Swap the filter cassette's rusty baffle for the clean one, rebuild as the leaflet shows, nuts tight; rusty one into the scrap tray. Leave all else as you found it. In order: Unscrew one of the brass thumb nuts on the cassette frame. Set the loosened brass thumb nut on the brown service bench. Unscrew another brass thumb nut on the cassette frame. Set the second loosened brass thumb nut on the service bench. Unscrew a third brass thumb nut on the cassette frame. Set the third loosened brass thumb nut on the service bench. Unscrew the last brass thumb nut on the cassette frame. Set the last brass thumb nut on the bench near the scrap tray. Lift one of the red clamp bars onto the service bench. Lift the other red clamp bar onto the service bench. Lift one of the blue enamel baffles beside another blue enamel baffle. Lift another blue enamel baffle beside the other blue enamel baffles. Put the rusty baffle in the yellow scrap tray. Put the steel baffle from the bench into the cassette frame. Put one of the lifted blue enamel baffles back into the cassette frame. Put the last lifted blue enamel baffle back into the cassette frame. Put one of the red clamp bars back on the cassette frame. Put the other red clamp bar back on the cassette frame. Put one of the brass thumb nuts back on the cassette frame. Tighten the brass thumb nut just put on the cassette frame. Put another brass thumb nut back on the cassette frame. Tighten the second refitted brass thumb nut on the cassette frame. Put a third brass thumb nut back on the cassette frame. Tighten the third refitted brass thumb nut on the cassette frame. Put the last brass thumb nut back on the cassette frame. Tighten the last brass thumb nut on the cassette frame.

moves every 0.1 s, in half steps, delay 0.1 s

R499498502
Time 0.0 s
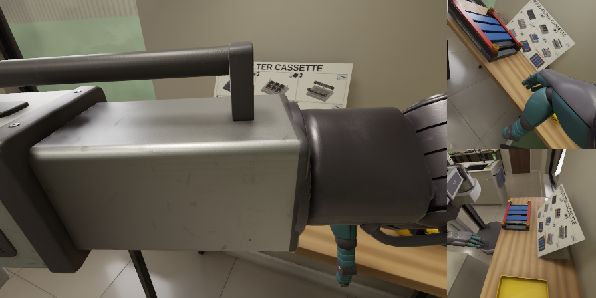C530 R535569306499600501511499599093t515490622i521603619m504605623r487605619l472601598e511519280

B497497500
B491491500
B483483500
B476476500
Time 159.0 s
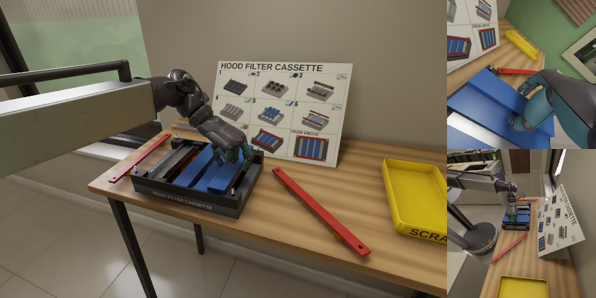C530 R503583377506600500591495460056t515511622i524582624m506581623r492529569l483531560e459532365

R498488501t500501500m500501500r500502505
R498478501t500502500i500502500m500498500r500501506l500501506
R493466504t500504500i500499500
R484462508t500501500i500498500m501500500
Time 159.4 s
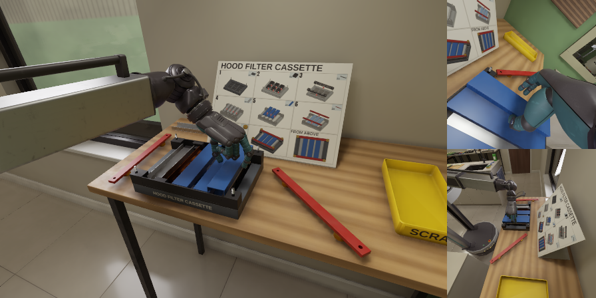C530 R502581377506600500591495460056t515512622i524584623m506582623r492531575l482531566e459530365

R469474515498500501500t500505500i500495500m500499500r500500499l500500501
R450488522t500500499i500501500m500499500r499500500l500500501
R430496531t500501500i500499500
R422500533498500501500t500501500i500499500m500498500
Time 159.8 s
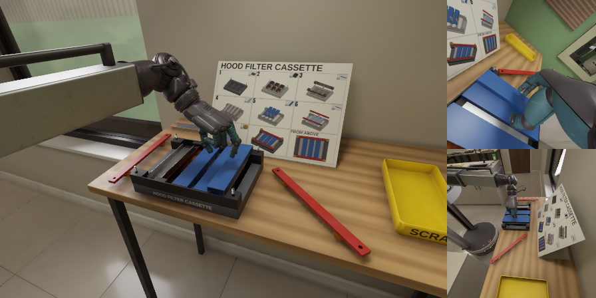C530 R495575380505600500591495460050t515516622i524581623m506581623r492531577l482532570e452525367

R431504529t501508499i500495500m500496499r500499497l501500498
R450508522498498501500t500499500i500499500m500500501r500501500l501501501
R471516514t500502500i500499500m500499500r500500499l501501500
R488522507499500502500t499496501i500501500m500502501r500501501l500501502
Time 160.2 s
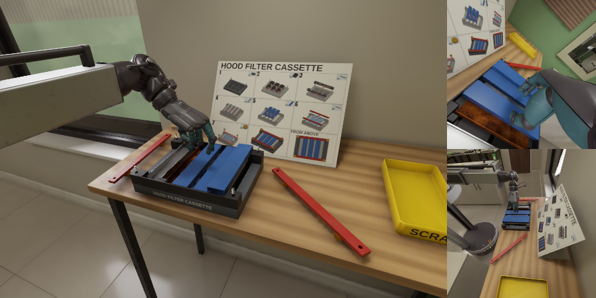C530 R480576387506600498592494461046t515518622i524579623m506578623r491531578l482532570e440526373

R497514503m500501500
Rt500498500
hold
hold
R500510500
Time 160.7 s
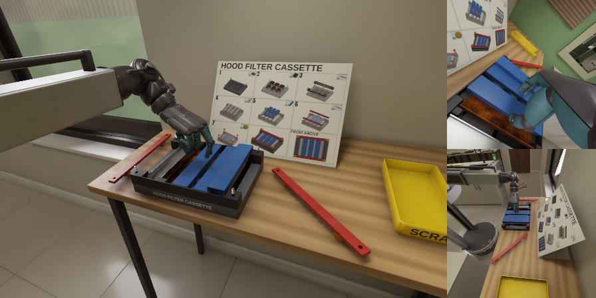C530 R479578387505600498592495460049t515516622i524580623m506580623r491532578l481533571e439528374

R498522501
R498530501
R500530500t500502500m500498500
R500526500t500505500i500497500m500495500
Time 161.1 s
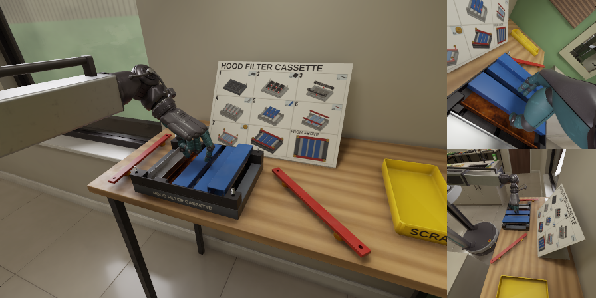C530 R478583387505600498592495460049t515515622i524580623m506580623r491532578l481533571e438532374

R500520500m500494500
R502510499i500496500m500499500
R502504499i500495500
Rt500497500i500498500m500498499
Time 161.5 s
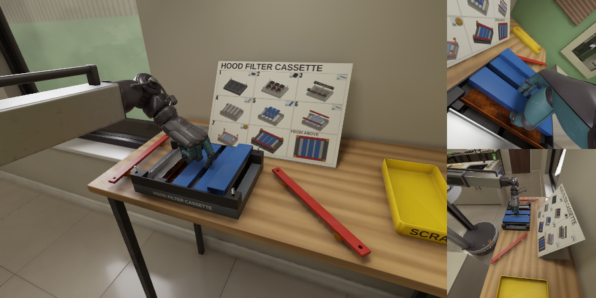C530 R479587387505600498592495460043t515519622i524577623m506577623r491532578l481533571e439535374

Rt500504499i500496500m500495499r500499498l501500499
R501500502t501510498i499493499m500492498r500499496l502499496
Rt501513497i499492499m500491498
R501498502r500499496l502499496
R500490500t501514497i499491499m500490498r500499496l502499496
R500480500r500499496l501499496
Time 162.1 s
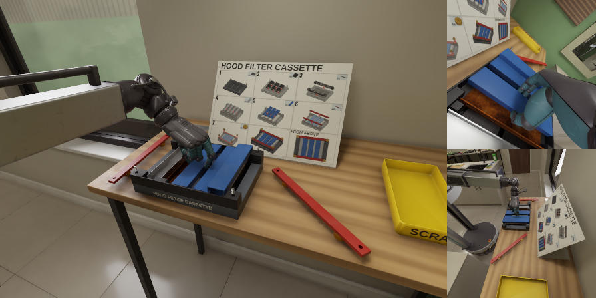C530 R479587387505600498592495460040t515520622i523575623m506575623r491531575l483531566e439536374

R500468500r500499496l501499496
R498458501t501515497r500499496l501499496
R499458502r500499496
R501468502r500499496l500500498
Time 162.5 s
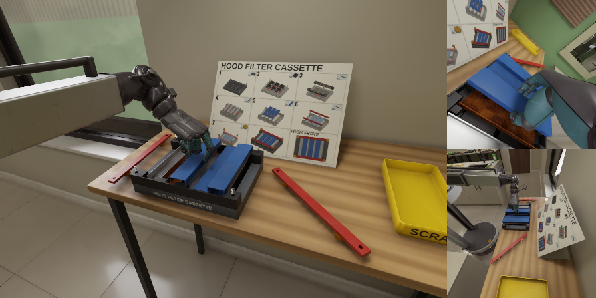C530 R479581387505600498592495461039t515520622i523574623m507574623r492529571l484530561e439530373

R502482499r500499496
hold
Rr500500496l500501499
hold
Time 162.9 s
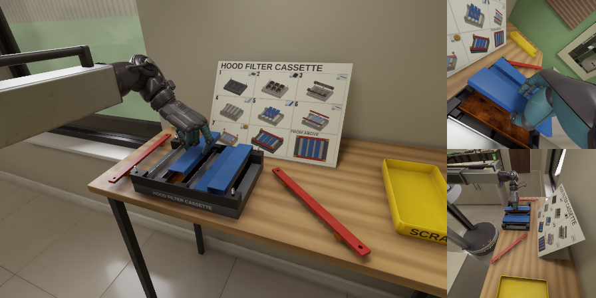C530 R479576387505600498592495460039t515519622i523574623m507574623r492528566l483530558e439526373

R501498502
R506488498500498500500
R517482493r500500497l501500500
R537486484500496500500
R558494476500494500500
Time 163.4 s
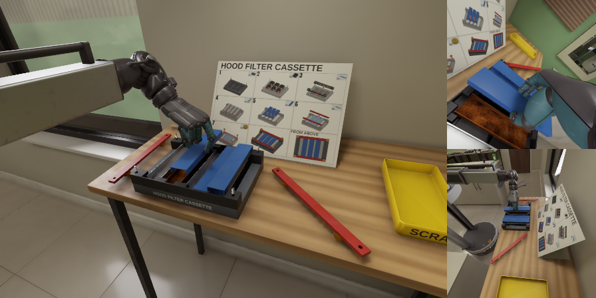C530 R481574386505600498592495461039t515519622i523574623m507574623r492528565l483531557e440524373

R577500469500492500500
R584502467498490501500
R564506475499492498500
R538514486499496498500
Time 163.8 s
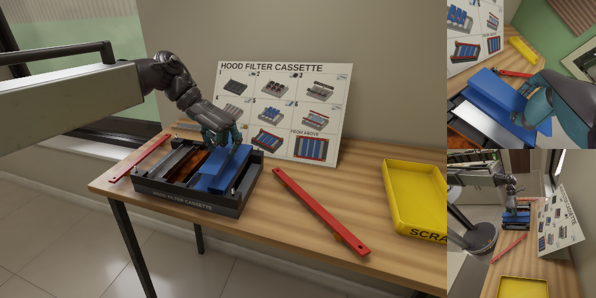C530 R498574379504600498595495468039t515519622i523574623m507574623r492528564l483531556e454524366

R515520494
R504524499t501512497i500494499m499494498
R500514500t500504500i500498500m500498500r500500499
Rt500499500i500501500m500501500r500500501l500500501
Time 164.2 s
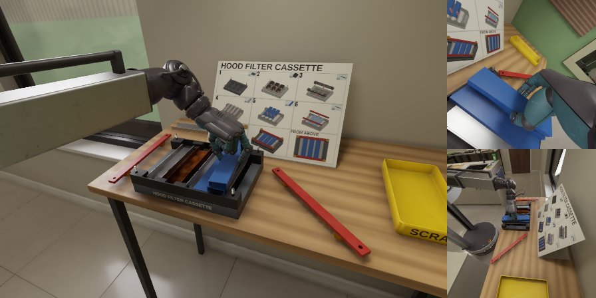C530 R502579378505600497595495469040t515519622i524574623m506574623r492528564l483531556e458528363

Rr499500500l499500500
R499500502i500501500m500501500r500500499l500500499
Rt500499500i500501500m500501500r500500499l501500500
Rt500497500i500503500m500503500l501500500
R500500500t500494500i500507500m500507500r500500503l500500502
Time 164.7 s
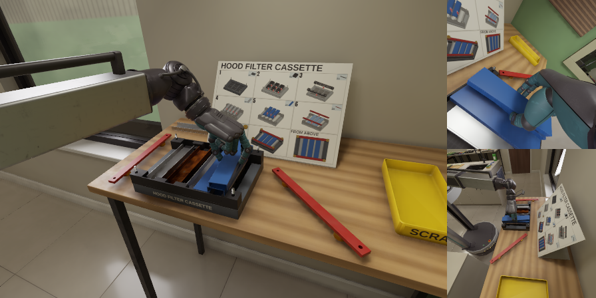C530 R501579378505600497595494469043t515517622i524575623m506576623r492528565l483531556e458528364

Ri500507500m500507500r500499505l500500509
Rr499502508l500500507
R501496502t500499500r500501506l500501510
R501484502r500501504
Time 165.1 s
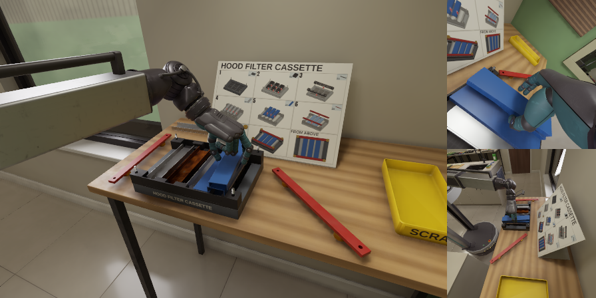C530 R501579378505600498595494469056t515512622i524583623m507583623r492529571l483530563e458528363

R496474501t500503500i500499500m500497500r500502506l499502507
R489472505t500505500i500496500m500495500
R474474511501502502500
R452486521501504504500
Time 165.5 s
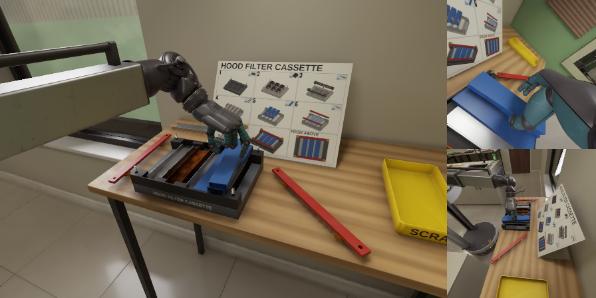C530 R500573378505600498595495469051t515515622i524581623m507580623r492531578l482532570e457524364

R432496531501506504500t500502499i500499500m500498499r500500499
R411500538503508503500t500497500m500499500r500500499
R405502540503508503500t500499500i500499500
R422508533501506504500t500501500i500498500m500499500
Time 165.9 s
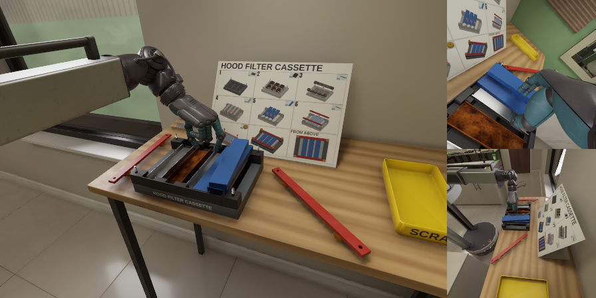C530 R483572385502600499593498464048t515516622i524579623m506577623r492531578l482532570e445522370

R444516523501504504500t501500500i500501500m500501500
R471526514t500501500i500500499
R488528507501502502500t500501500i500500499m500501500
R499518502i500499500
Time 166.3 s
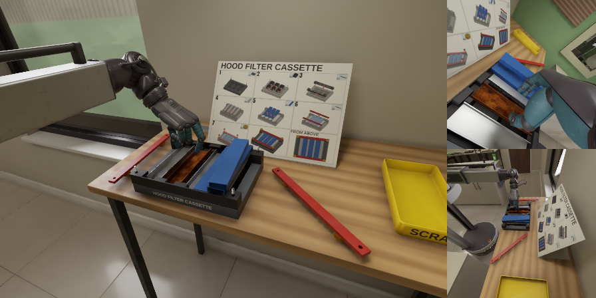C530 R473576390501600500592499461047t515516622i524579623m506578623r492531578l482532570e435525375

hold
hold
R500514500
R500528500
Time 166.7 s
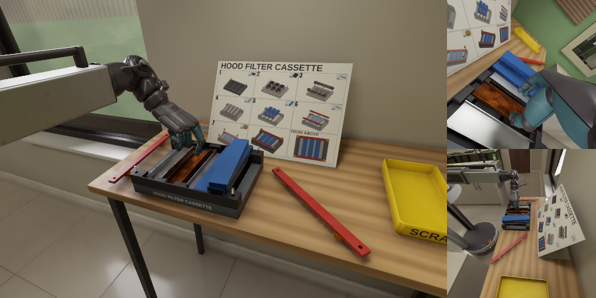C530 R473578390500600500592500461046t515517622i524578623m507578623r492531578l482532570e435526375

R500538500
R500542500i500498500m500498500
R500536500t500504500i500495500m500495500
R500524500m500495500
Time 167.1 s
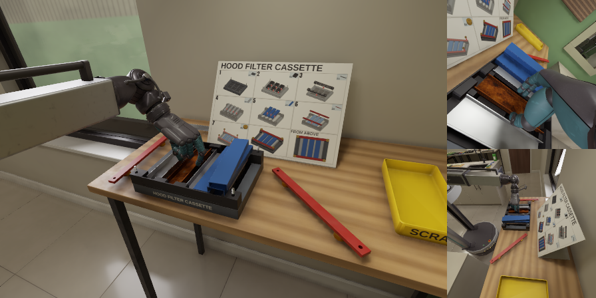C530 R472587390500600500592500461045t515517622i524577623m506577623r492531578l482532570e435533375

R500512500t500504500i500496500m500496500
Ri500498500m500498500
Rt501509498i500496499m500496498r500499497l501499498
Rt501515497i499493499m499493498r500499496l502499496
Rt501515496r500499496
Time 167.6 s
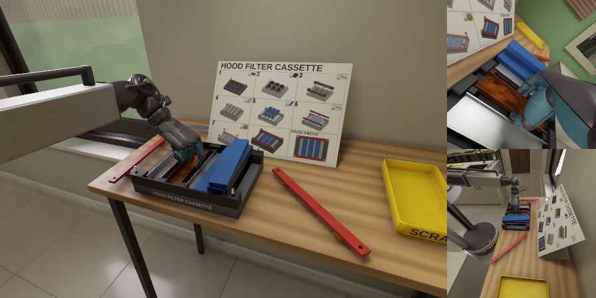C530 R472589390500600500592500461041t515519622i524575623m507575623r492531578l482532570e435536375

Rt501515496i499491499m500491498r500499496l502500496
Rr500499496l501499496
R500492500r500499496l501499496
R500482500r500499496l501499496
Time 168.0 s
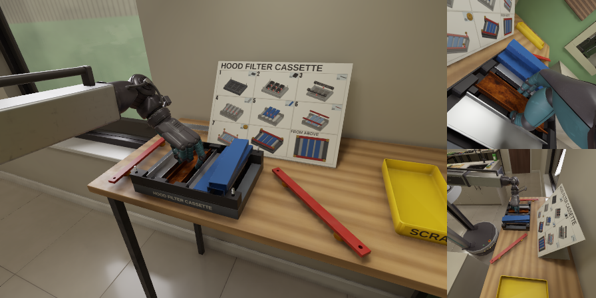C530 R472589390500600500592500461039t515520622i524574623m507574623r492530572l483531564e435536375

R501476502i499492499m499492498r500499496l501500496
R501470502r500499496
R500456500r500499496l500500498
R500444500r500500496l500500498
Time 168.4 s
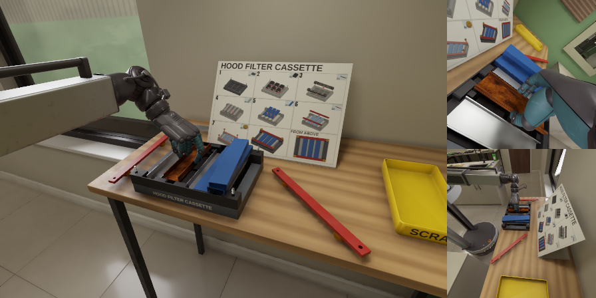C530 R472583390500600500592500461039t515520622i523574623m506574623r492528568l484530559e435532375

R500452500
R502466499
R502484499r500500497
hold
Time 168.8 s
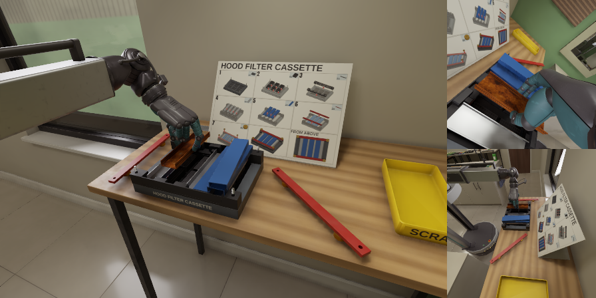C530 R472574390500600500592500461039t515520622i523574623m506574623r492528566l483530557e435523375

hold
R506490498
R512482493500498500500
R530486480
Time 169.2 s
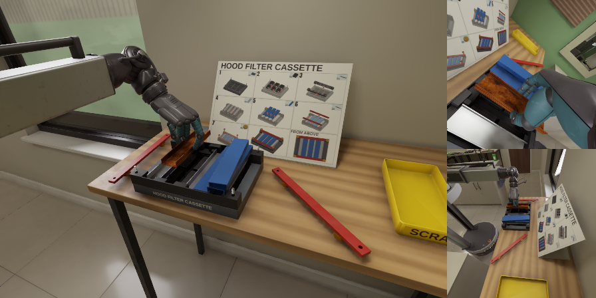C530 R473572389500600500592500461039t515520622i523574623m506574623r492528565l483530557e435522375

R549496468500496500500
R572500452500494500500
R592500440500494500500
R602500433502494499500
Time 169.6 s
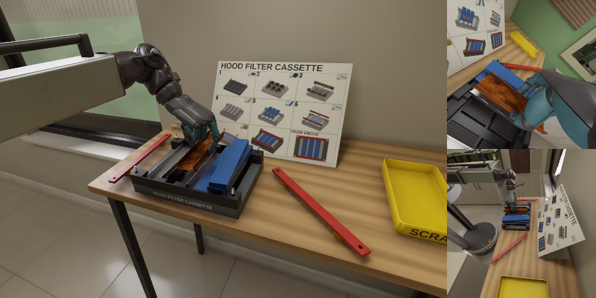C530 R484571382500600500593500464039t515520622i523574623m506574623r492528565l483530557e444520367

R604498431501492498500
R605498429499492498500
R606500430499494498500
R604500433501494498500
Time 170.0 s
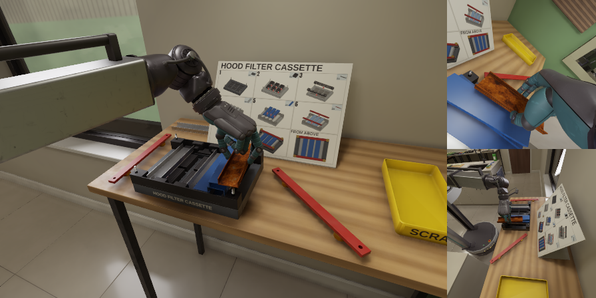C530 R509571364500600501595500469039t515520622i523574623m506574623r492528565l483530557e464520352

R604498431501492498500
R604498431500492500500
R606498430500494500500
R604498433501494498500
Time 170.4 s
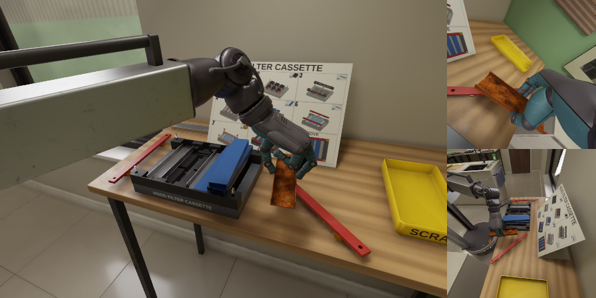C530 R533571349499600502597501475039t515520622i523574623m506574623r492528565l483530557e484520337

R604498433501492498500
R602500431501492498500t500515497m500492498r499501498
R598500434499494498500
R585502444499496498500
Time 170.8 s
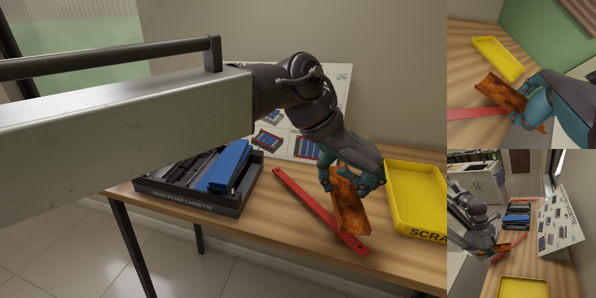C530 R556571333500600503598501481039t515520622i523574623m506574623r492529564l483530557e504520322

R567510457499496498500
R548530471499496498500
R530548482
R512548493
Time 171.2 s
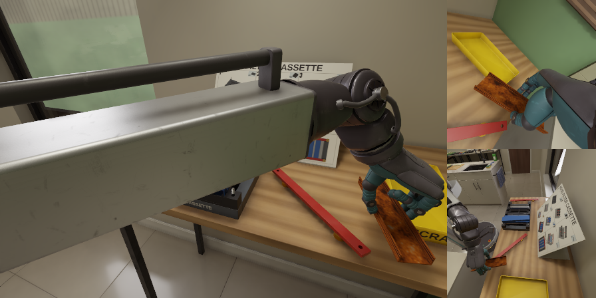C530 R570576324500600503599500484040t514519622i523574623m506574623r492529564l483530557e518524312

R501538498
R498518501
hold
hold
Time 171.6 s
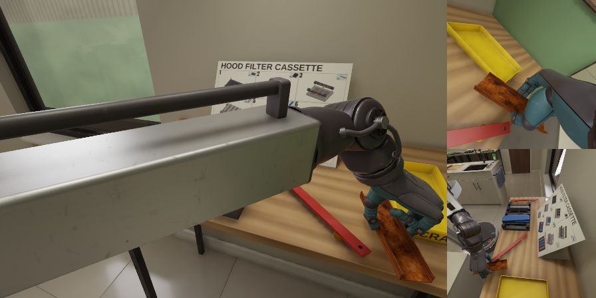C530 R571583323501600503599500483040t514519622i523574623m506574623r492529564l483530557e520531311

hold
hold
hold
R497496505
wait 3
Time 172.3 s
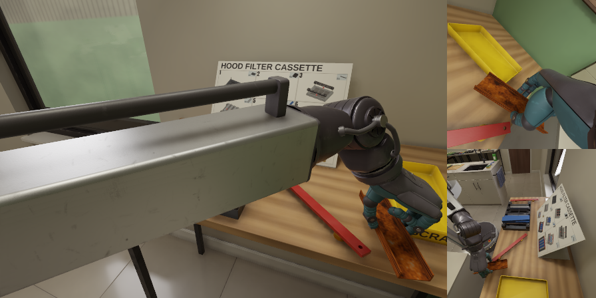C530 R570583323501600503599500483040t514519622i523574623m506574623r492529564l483530557e520531311

B502497500
B509490500
B519480500
Rt502516496 B527470500
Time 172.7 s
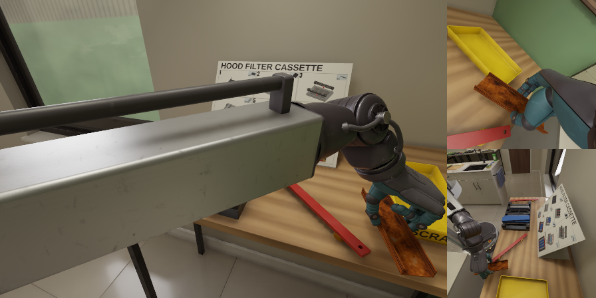C530 R572582324501600503599499483040t514519622i523574623m506574623r492529564l483530557e522531313

B533462501
B537458501
B539458500
B537460500
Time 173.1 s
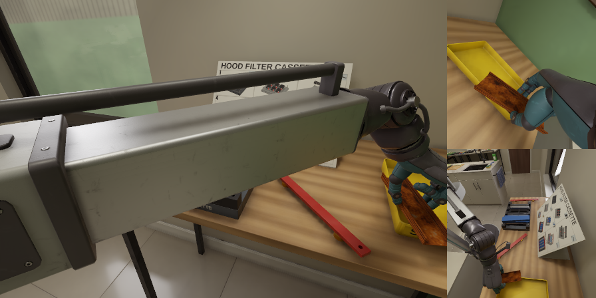C530 R592583339501600503599500484039t515519622i523574623m506574623r492529564l483530557e539531326

B531465501
B524473501
B516482500
hold
